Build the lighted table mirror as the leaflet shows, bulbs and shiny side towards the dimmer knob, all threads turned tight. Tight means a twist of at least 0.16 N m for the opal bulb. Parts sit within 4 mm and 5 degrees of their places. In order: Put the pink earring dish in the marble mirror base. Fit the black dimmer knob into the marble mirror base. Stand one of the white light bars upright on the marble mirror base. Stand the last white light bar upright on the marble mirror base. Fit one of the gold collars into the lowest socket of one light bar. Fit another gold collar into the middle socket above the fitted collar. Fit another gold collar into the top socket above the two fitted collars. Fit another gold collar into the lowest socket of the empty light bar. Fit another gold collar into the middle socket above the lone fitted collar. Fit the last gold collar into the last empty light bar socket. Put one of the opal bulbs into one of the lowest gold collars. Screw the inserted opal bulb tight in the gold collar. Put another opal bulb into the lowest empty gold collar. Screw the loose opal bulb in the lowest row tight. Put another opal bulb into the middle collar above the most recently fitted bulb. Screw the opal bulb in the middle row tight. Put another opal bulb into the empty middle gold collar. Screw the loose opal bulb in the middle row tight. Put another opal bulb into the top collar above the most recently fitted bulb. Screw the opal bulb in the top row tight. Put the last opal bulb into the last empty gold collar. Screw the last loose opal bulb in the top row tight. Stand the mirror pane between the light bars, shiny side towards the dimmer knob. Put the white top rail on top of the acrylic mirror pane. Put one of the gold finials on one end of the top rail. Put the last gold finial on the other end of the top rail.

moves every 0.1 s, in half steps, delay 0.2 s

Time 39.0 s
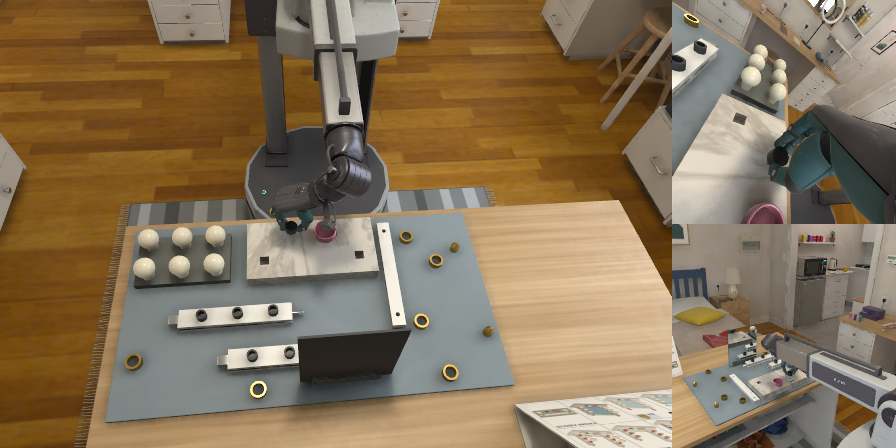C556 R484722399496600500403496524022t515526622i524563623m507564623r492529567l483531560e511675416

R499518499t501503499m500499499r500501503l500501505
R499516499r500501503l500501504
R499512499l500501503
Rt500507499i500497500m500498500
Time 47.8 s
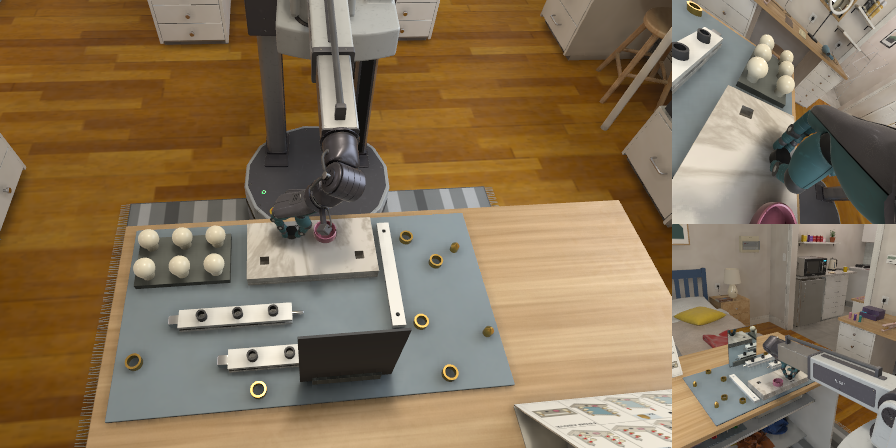C556 R484727398500600499403500524016t515530621i525558622m507564623r492529564l483531557e509679415

R500530503
R500524503
R500518503
R500514503
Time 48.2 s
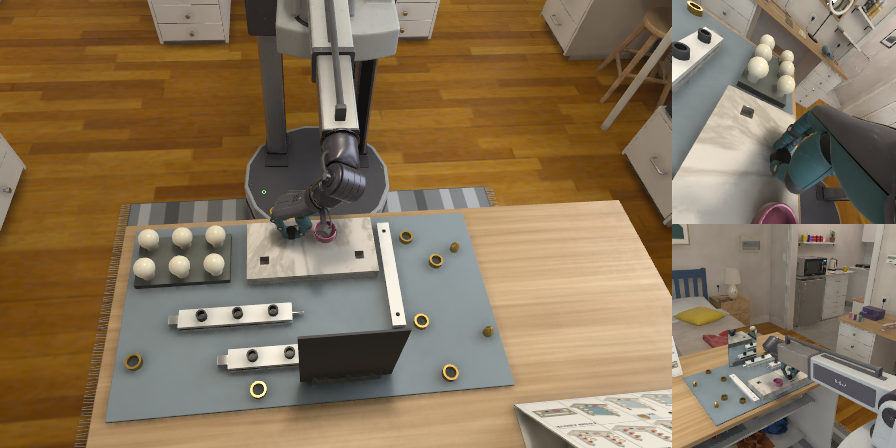C556 R484727397500600499403500524016t515530621i525558622m507564623r493529564l483531557e509679415

R500512503501502499500
hold
hold
R500506500
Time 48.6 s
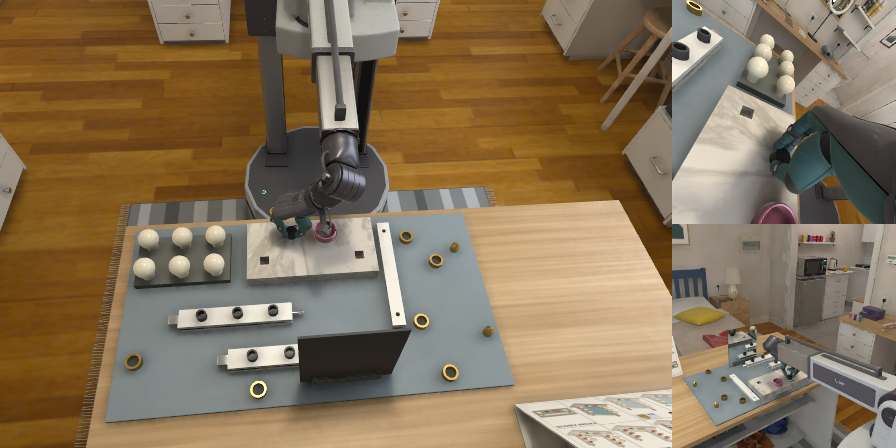C556 R484727397500600500403500525016t515530621i525558622m507564623r493529564l483531557e509678415

R499500499
R499500499
hold
hold
R499500499t504529487i497487495m499484493
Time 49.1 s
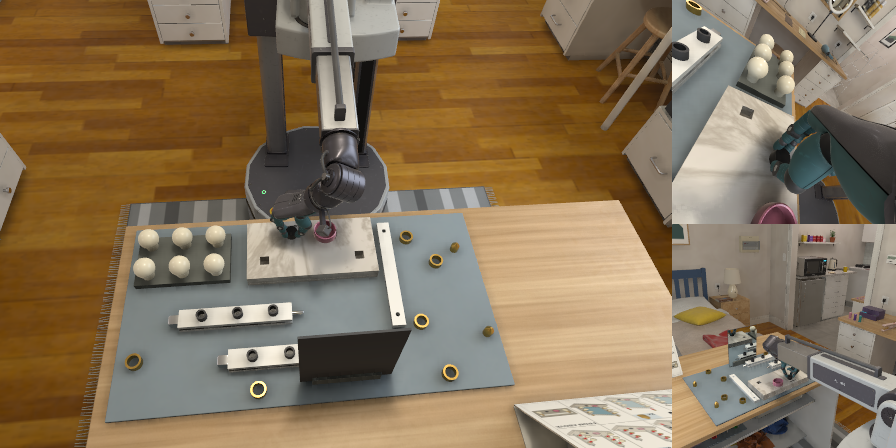C556 R484727397500600500403500525016t515530621i524558622m507565623r493529564l483531557e509678415

Rt499500500i500499500m500500499r500500501
Rt500499500i500501500m500501500r500500501
Rr500500499
R500502497t500501499i499500500m500501500r500500499
Rt500500499
Rt500496499i500504500m500504499r500500501l500500501
Rt500494500i500513500m500508499r499500505l499500502
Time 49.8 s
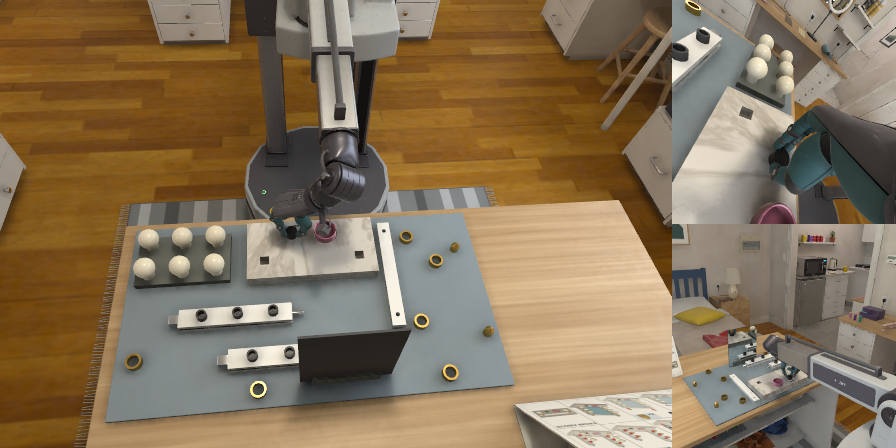C556 R484726397500600500403500525022t515527621i524561623m507567623r493529565l483531557e509677414

Rt500493501i500518500m500510500r499499506l499500509
Ri499511499r499501508l499501507
Ri499503500m500503501r500501505l500500507
R499500499t501498500i499500500m500501500r500501503l500501505
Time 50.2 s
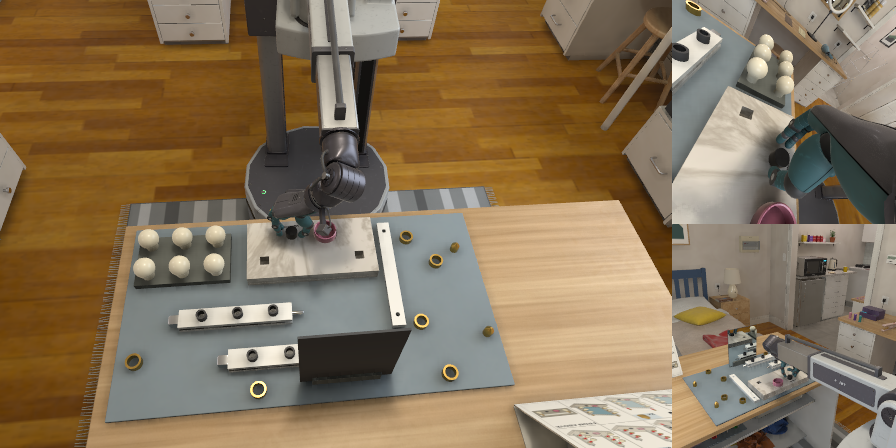C556 R484726397500600500403500525041t514521622i524577623m507577623r492529571l482531563e509677414

R499482499t501495500i500503500m500504500r500501503l500501502
R501462496500496500500t500492500i500507500m500507500r499501503l500501502
R512458478501480493500t500490500i500510500m500510500l500501502
R526466455505460486500t500491500i500509500r500501502l500500504
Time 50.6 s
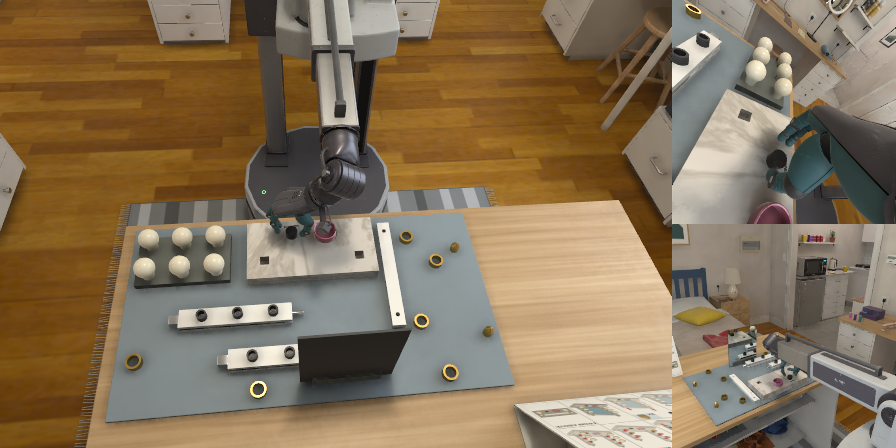C556 R484722397500600500403500524049t515516622i524579623m507581623r492530576l482532567e509673415

R543486431505436480500l500500502
R554500414502420477500
R565504405499408480500l500500501
R570498401495404485500
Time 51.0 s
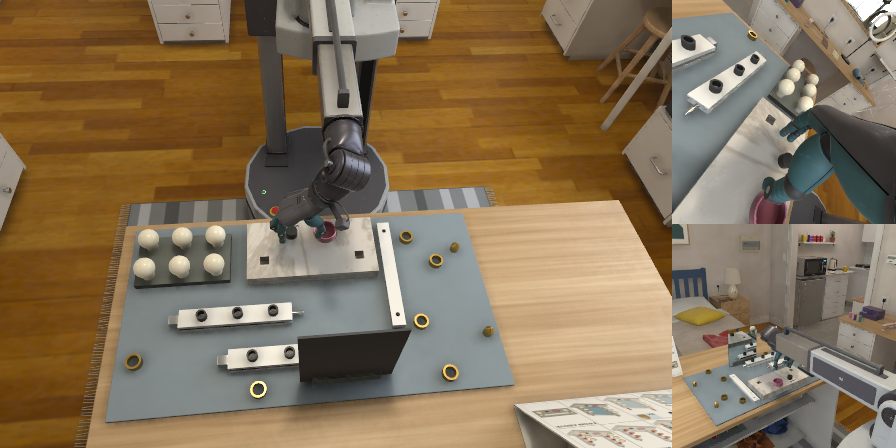C556 R493717384513599506403514481066t515507622i524588623m507588623r492531578l482532570e511667410

R570494403488406492500
R566490411484412499500
R556492424483426500500
R545494435484442502500
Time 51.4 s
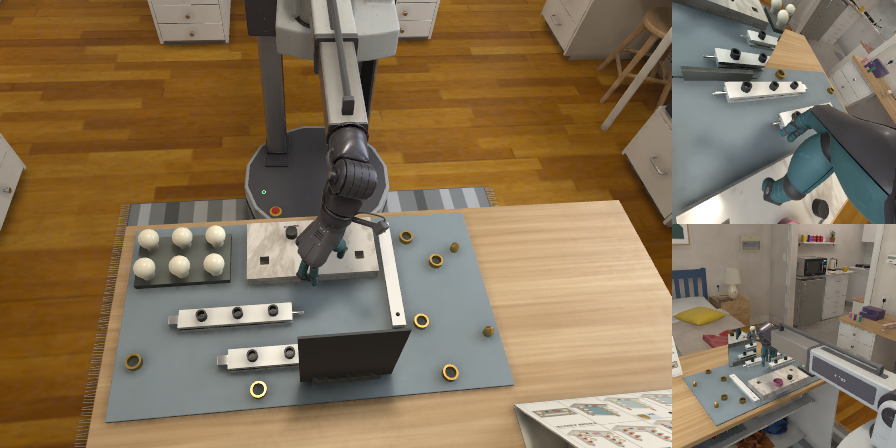C556 R508715364512599511439516423066t515507622i524588623m507588623r492531578l481532571e513665403

R531498453487458502500
R522502468492474500500
R511504483494486500500
hold
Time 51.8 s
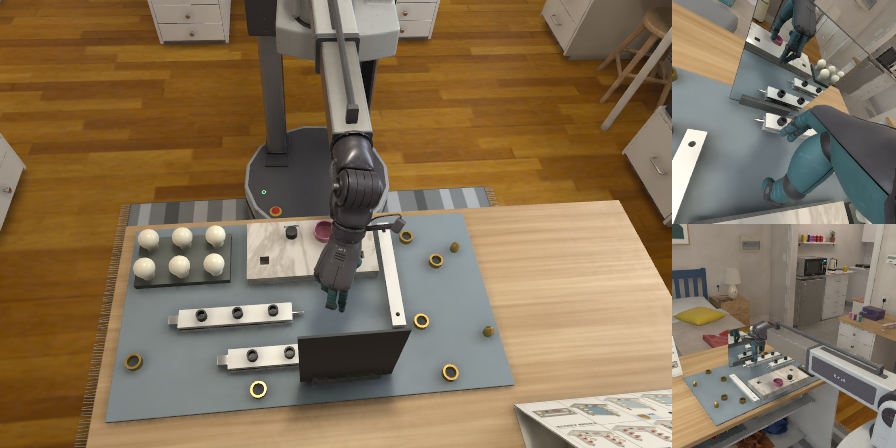C556 R515714354507600506467508406066t515507622i524588623m507588623r492531578l481532571e514666398

R499504499499500499500
hold
hold
hold
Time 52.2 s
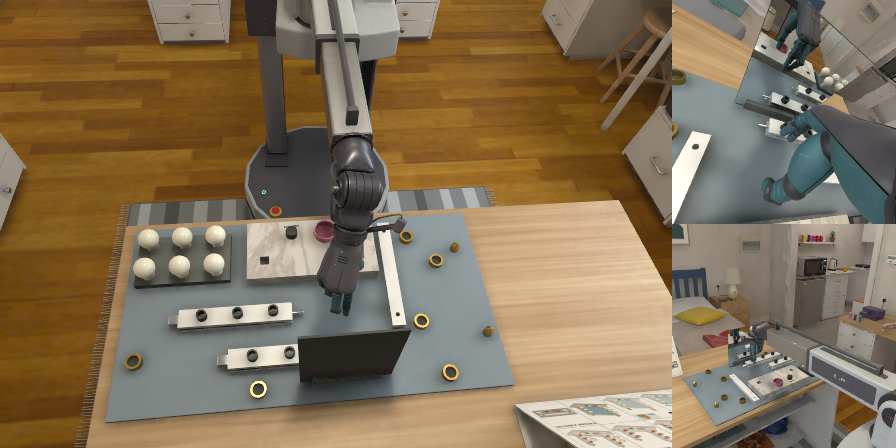C556 R516714353507600505469507405066t515507622i524588623m507588623r492531578l481532571e514666398

B501497500
B504487500
B508472500
B511459500
B514451500
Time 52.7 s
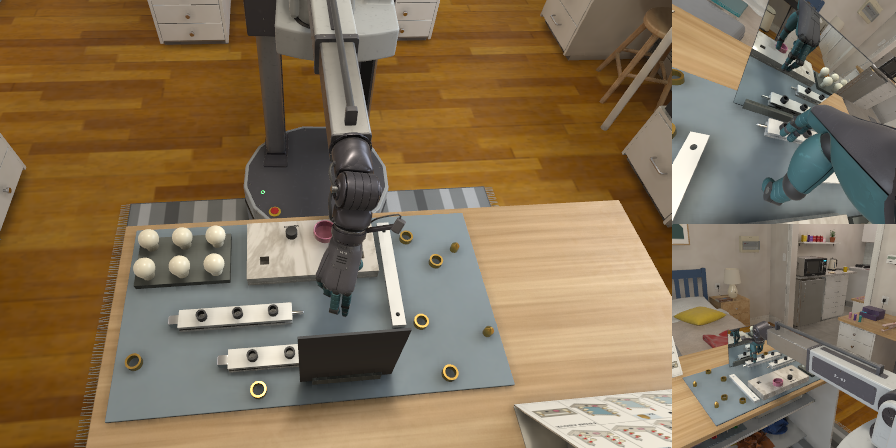C556 R513714352507600504469506405066t515507622i524588623m507588623r492531578l481532571e508666396

B516446500
B516444500
B515447500
B512455500
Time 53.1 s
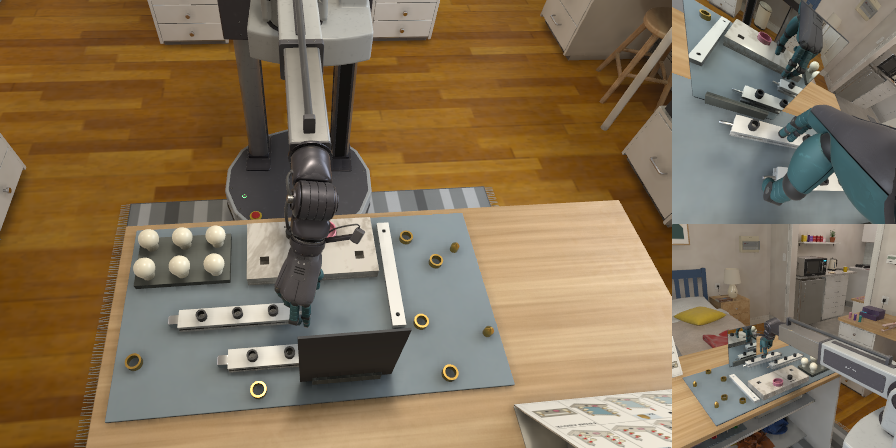C556 R490714345507600505469507405066t515507622i524588623m507588623r492531578l481532571e486666389

B510465500
B506478500
hold
hold
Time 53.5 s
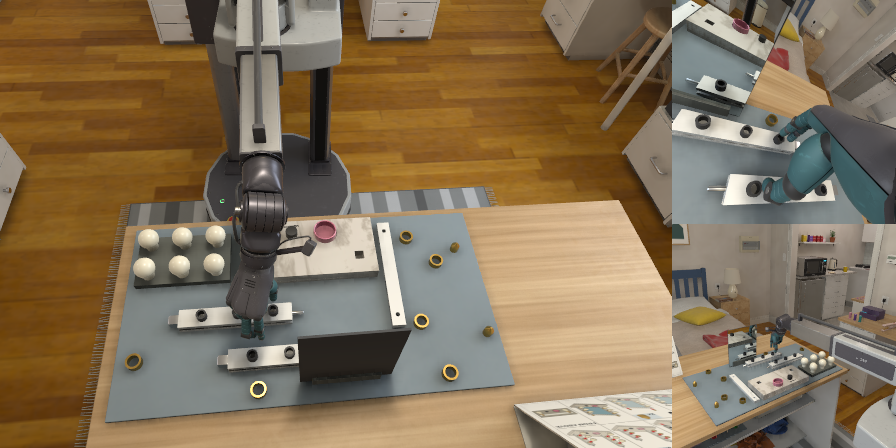C556 R472714339508600505469507405066t515507622i524588623m507588623r492531578l481532571e470666384

hold
hold
hold
hold
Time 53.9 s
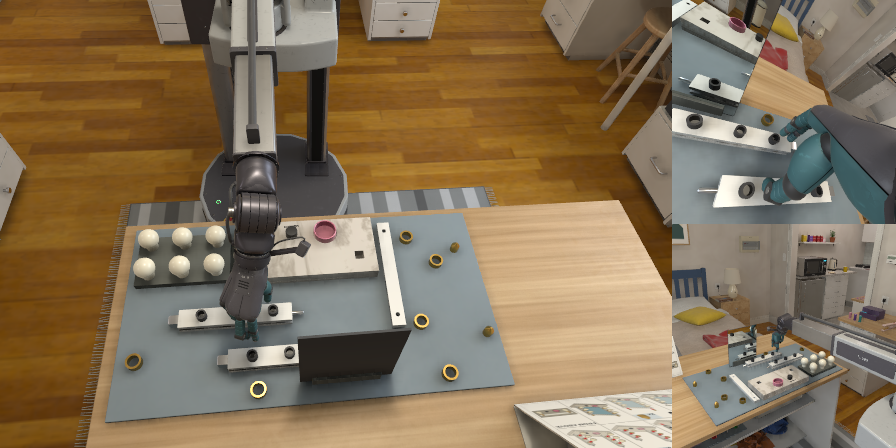C556 R472714339507600505469507405066t515507622i524588623m507588623r492531578l481532571e470666384

hold
R499504499
Rt500499500i500501500
Rt500495501i499506499m499503500r499502507l500501502
Rt500489501i498511498m498509501r497515530l499505515
Rt500486500i498513497m498514500r496545542l493531533
Rt500488499i498510497m498513499r496561533l491553530
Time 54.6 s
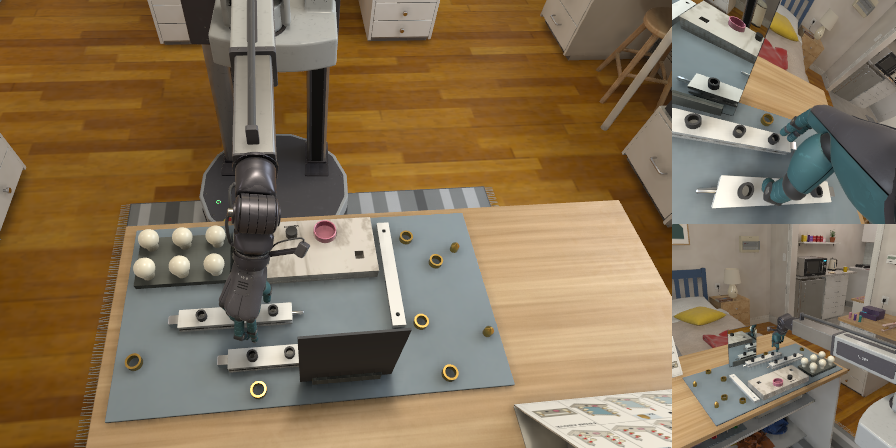C556 R472714339507600505469507405072t515504622i523592622m506590623r491532583l481533572e470666384

Ri499505498m499508499r499551514l492558513
Rr501530500l496541496
Rr501516497l499519493
R500504497t500502500m500499500l500503499
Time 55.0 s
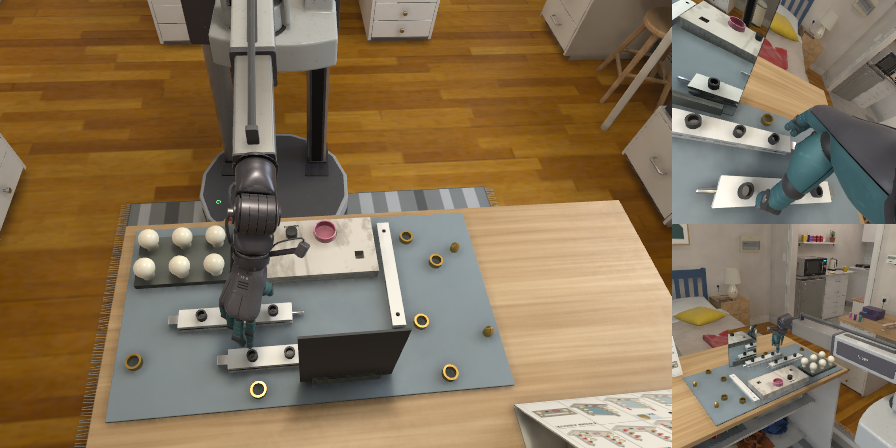C556 R472714339507600505469507405093t515491622i521603619m504604623r487593623l472588604e470666384

R507506487499490501500t500505500i500497501m500495500r500501498l501493503
R518510473497478506500t500508500i500494502m500492500r500494499l500494503
R529514455493468507500t500510500i500491503m500490500r500491499l500494502
R534516441492464506500t500511500i500492502m500489500r500490499l500499501
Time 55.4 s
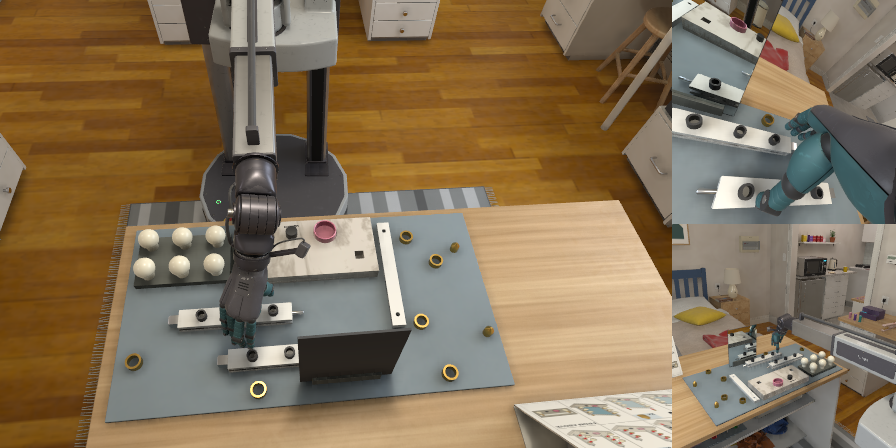C556 R473714337506600504474506404093t515494622i521602619m504602623r488602620l472594602e471667382

R543518449493462504500t500505500m500495500r500495500l500499500
R552518469496462504500t500504500i500494501m500495500r499495500l500501500
R539524485499472501500t500503500i500495501m500497500r499496500l500499500
R518532492t500505500i500493501m500498500l500498501
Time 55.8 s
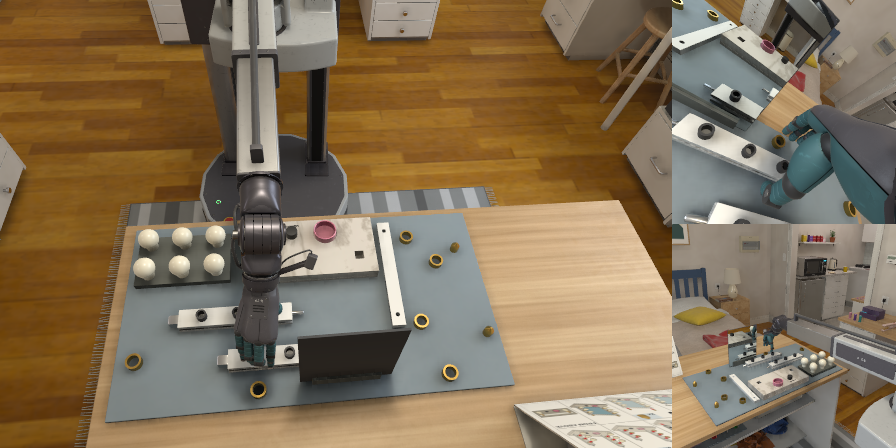C556 R482717327501600501501501400073t515504622i521592622m504591623r488592619l472591603e475671374

R503532497499498499500t500498500i500498500r500499500l501500500
R500528500t499500500m500499500r500499500l500501500
R499518499i500502500l500499501
R499510499t500501500
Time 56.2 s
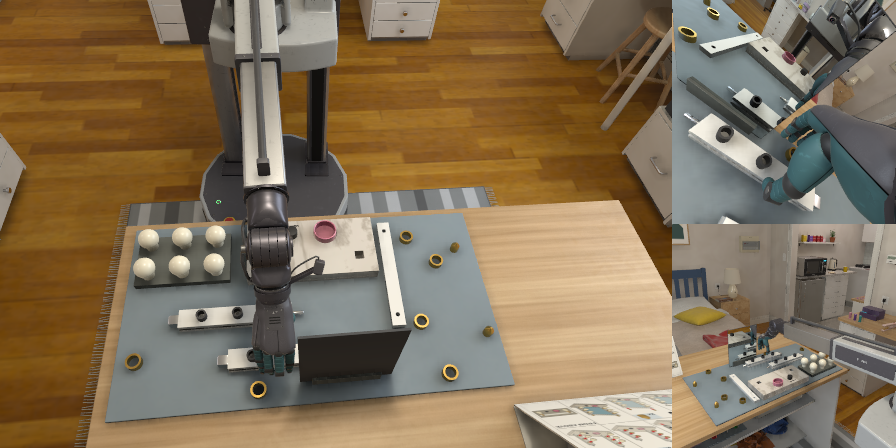C556 R485723326500600500510500400067t515506622i521587623m504589623r487589619l472591604e475676374

R499504499
hold
Ri500498500m500499500r500499500
R499520499t500504500i500495500m500496500r500495500l500497501
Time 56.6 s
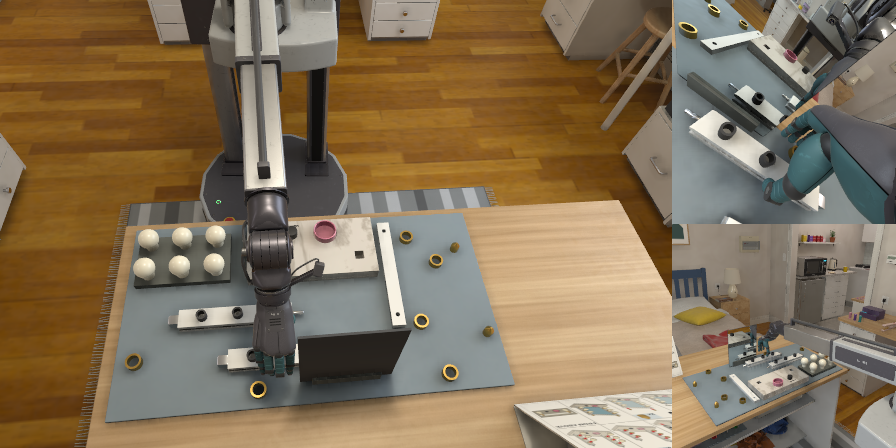C556 R486724326500600500510500400066t515507622i521588623m504588623r487588619l472589604e475677374

R499542499t500505500i500494500m500495500r500494500l500496501
R499552499503498500500i500494500m500495500r500494500l500496501
R499552499t500503500i500494500m500495500r500495500
R499536499500500500500i500494500m500495500r500495500l501500500
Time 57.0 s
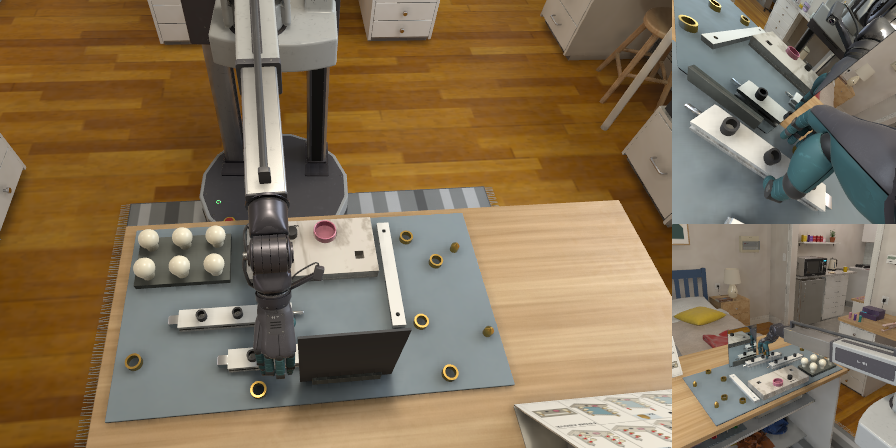C556 R486731326500600501510500401057t515511622i521582623m504583623r487583619l472586605e475682374

Rt500502500i500494500m500495500r500495500
R499506499t500503500i500495500m500495500r500495500
Rt500504500i500495500m500495500r500495500
Rt500504500i500496500m500495500r500495500l500499500
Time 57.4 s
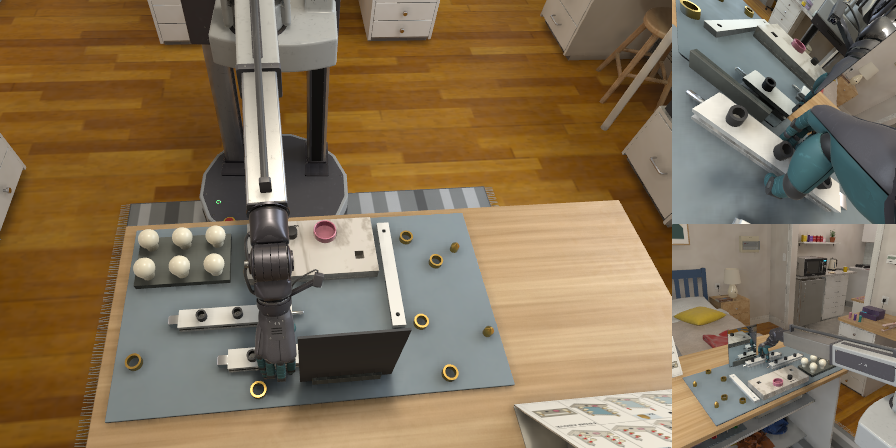C556 R486735326500600500510500401047t515514622i521575623m504577623r487577619l473586605e475686374

Rt500504500i500496500m500495500r500495500
Rt500504500i500496500m500495500r500495500
Ri500496500m500495500r500495500l500502500
Rt499500500i500501500m500495500r501500500
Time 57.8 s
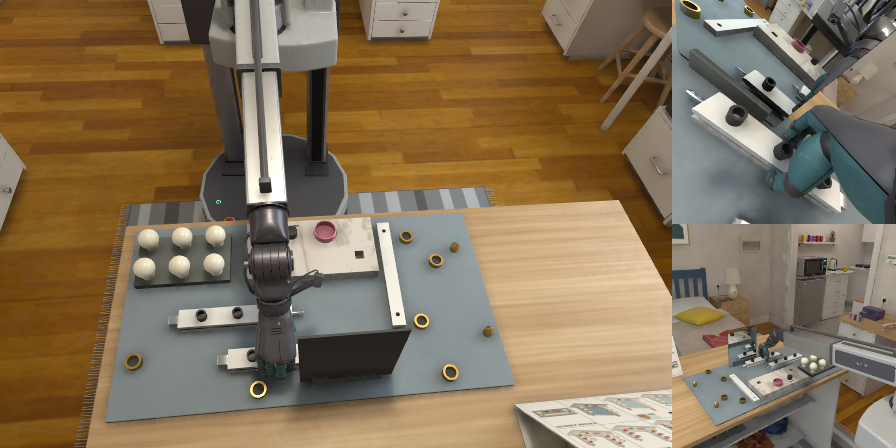C556 R486735326500600500510500401038t515518622i521570623m504571623r487571619l473585605e475686374

Rt500503500i500499500m500499500r500499500l500501500
Rt501515497i500493499m500498499r500498500l500496501
Rt502527492i500486497m500495497r500497499l500493502
Rt503532489i499484496m500492497r500495499l500490502
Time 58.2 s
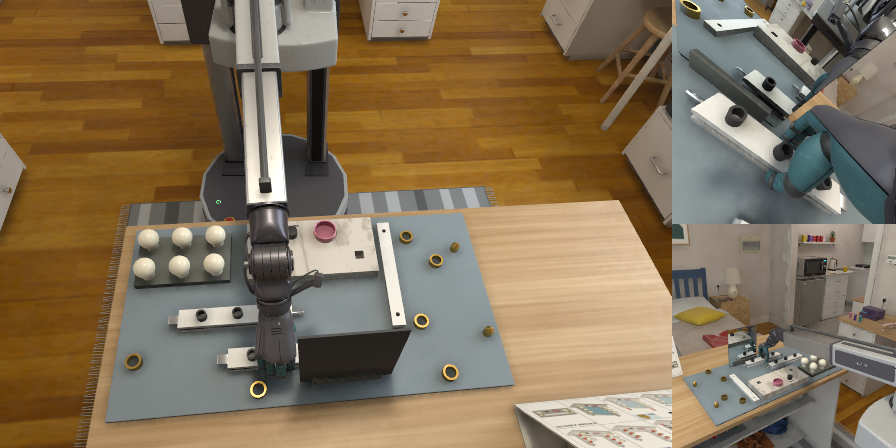C556 R486735326500600500510500401036t515518622i521569623m504569623r487570620l472585605e475686374

Ri499484496l500490502
Ri499483496m500491498l500489501
R499486499l500489500
R499462499r501495499l500492500
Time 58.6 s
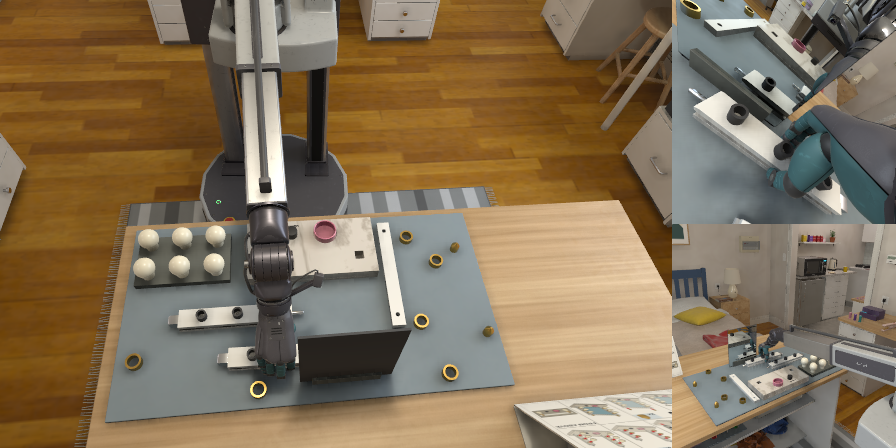C556 R486735326500600500510500401033t516520622i520568623m504568623r487569619l472573608e475686374

R496436510499494510500t501530490i500481496m501491497
R494414530499488524500
R494410552500476544500
R495416569497460564500
